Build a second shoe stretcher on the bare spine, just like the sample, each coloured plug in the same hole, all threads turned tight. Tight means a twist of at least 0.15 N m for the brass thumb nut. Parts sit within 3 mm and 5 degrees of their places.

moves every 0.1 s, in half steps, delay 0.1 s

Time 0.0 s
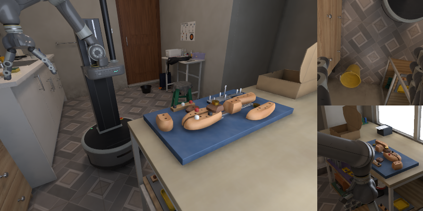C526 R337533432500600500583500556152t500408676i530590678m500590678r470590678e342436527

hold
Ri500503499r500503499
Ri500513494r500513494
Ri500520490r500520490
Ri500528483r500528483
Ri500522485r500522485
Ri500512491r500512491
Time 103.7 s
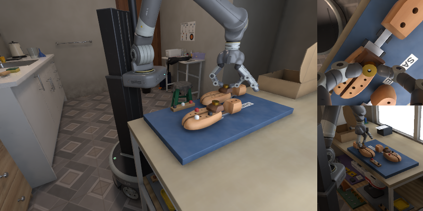C526 R576561425500600499587499451023t500474657i530623659m500520659r470623658e499437455

Ri500492506m500487493r500492506
R500496500500510500500t500512495i500492506m500484493r500492506
R500496500500526500500i500492506r500492506
R500498500500544500500i500492505r500492505
R500498500500562500500t500512495i500492505m500483492r500492505
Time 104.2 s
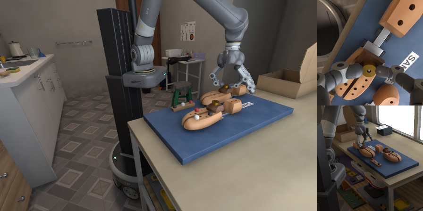C526 R576561425500600500576500435019t500476657i530610668m500519659r470610669e499437456

R500498500500564500500i500492505r500492505
R498498500500548500500i500492505r500492505
R498498500500534500500
R500500500500530500500
R500500500500530500500
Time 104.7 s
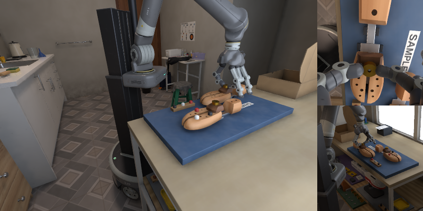C526 R576561425500600499543499410019t500476657i530600675m500519659r470600675e501437459

R498498500502532500500
R498498500502546500500
R498500500500572500500e502500506
R498500500500590500500t500510495m500484492
R498498500500594500500t500511495m500482492
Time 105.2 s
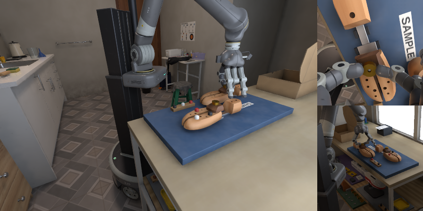C526 R575561425500600500492500400019t500477657i530599675m500519659r470599675e502437461

R498498502500594500500
R498500502500596500500m500482491
R498500500500596500500
R498500502500594500500
R498498502500582500500
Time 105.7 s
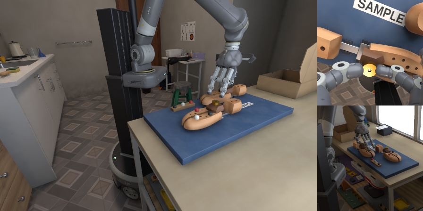C526 R575561425500600500416500446019t500476657i530599675m500519659r470599675e504436465

R500498502500562500500
R500500500500548500500
R500500500500544500500t500510495m500485493
R500498500500544500500t500506497m500491496r500499500e500498500
R500498500500544500500t500504498m500493497
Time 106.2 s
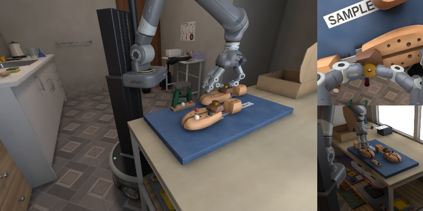C526 R575561425500600500400500499019t500477657i530599675m500519659r470599675e505436467

R500500500500538500500
R500500502500526500500t500505497m500492496r500498501
R500500502500518500500m500491496
R500500500500516500500t500506497m500489495
R500500500500514500500t500508496m500488494
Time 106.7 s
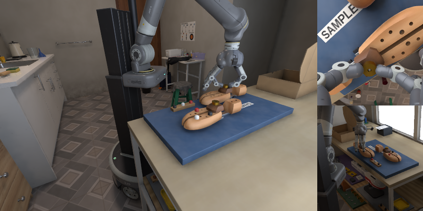C526 R575561425500600500404500527020t500476657i530599675m500520660r470596676e505436468

R500500500500514500500t500509496m500486493
R500500500500496500500
Rt500510496m500485493
hold
hold
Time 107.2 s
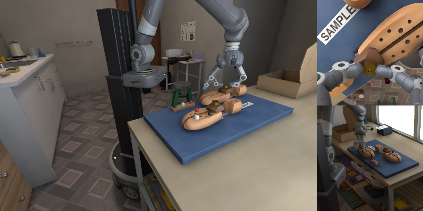C526 R575561425500600500404500529021t500476657i530599675m500520660r470596676e505436468

hold
Rt500505498m500492497
Rt500500499m500499500
Rt500498500m500501500
Rt500497500m500502500
Rt500496500m500503499
Rt500493501i500507496m500508499r500508496
Rt500494500i500514491m500507500r500516491
Rt500497500i500515491r500521487
Rt500499500i500514490r500518487
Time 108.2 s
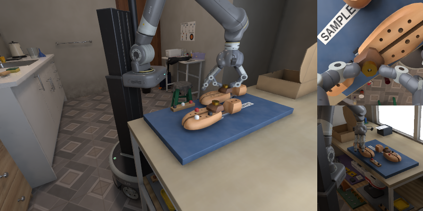C526 R575561425500600500404500529035t500469657i530611668m500528660r470610668e505436468

Ri500513490
Ri500510492r500505496
Rr500507494
hold
Ri500501499
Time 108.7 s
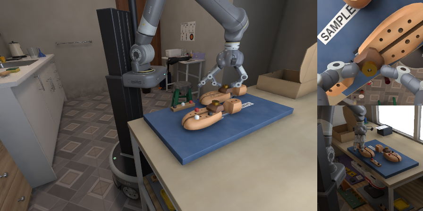C526 R575561425500600500404500529036t500469658i530624658m500529660r470622660e505436468

Rr500503497
R500500500500482500500i500501499
R500500500500450500500i500502498r500503497
R500500500500428500500r500504496
R498500500500422500500
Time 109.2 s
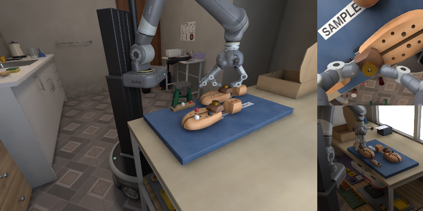C526 R575561425500600500400500496036t500469658i530623659m500529660r470622660e505436467

R498500500500424500500
R500498498500424500500
R500498498500442500500r500503497
R500500500500474500500
R500500502500494500500
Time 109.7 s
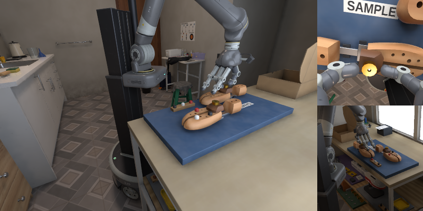C526 R575561425500600500418499443036t500469658i530623659m500529660r470621660e504436465

hold
R500500500
Rt500509500i500502498m500492500
Rt500512500m500488500
Rt500511500m500488500
Rt500501500m500495500
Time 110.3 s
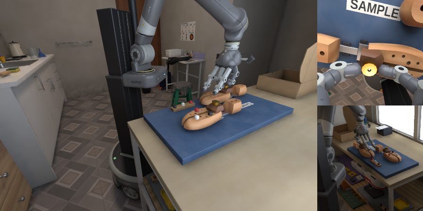C526 R575561425500600500418499443021t500476658i530622659m500521660r470621660e504436465

Rt500498499i500502498m500497498r500503497
Rt500503496i500499501m500489494r500500499
Rt500508494i500495504m500483490r500497503
Rt500510494i500492506m500483490r500494505
R500498500500516500500t500512495i500491507m500482491r500494505
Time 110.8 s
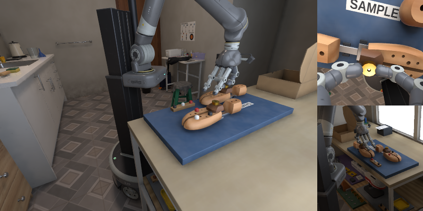C526 R575561425499600500418499443019t500476657i530617664m500518659r470617664e504436465

R500498500500546500500i500492506r500493505
R500498500500562500500i500492505
R500498500500556500500i500495503r500496503
R500500500500548500500i500496502m500481490r500495503
R498500500500546500500i500494503r500496502
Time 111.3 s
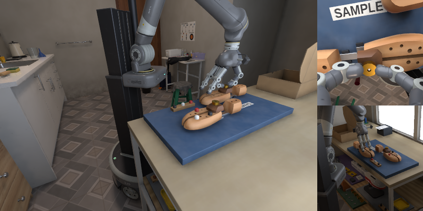C526 R575561425499600500402499482019t500476657i530607670m500519660r470610669e505436467

R498500500500538500500e498500498
R500500500500526500500i500494503r500497502
R500500500500518500500i500494503r500495503
R498500500500516500500
R500500500500498500500t500511495i500495502r500498501
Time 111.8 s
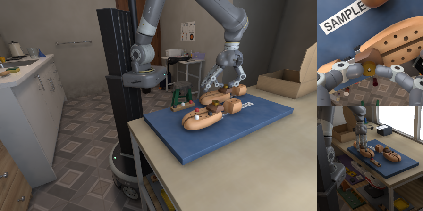C526 R575561425500600500401500510019t500476657i530598675m500519660r470602674e505436467

Rr500499500
hold
Rr500498501
Rr500497501
Rt500508497m500486494
Rt500502499m500496498r500501500
Rt500499500m500501500r500503499
Rt500498500m500502500
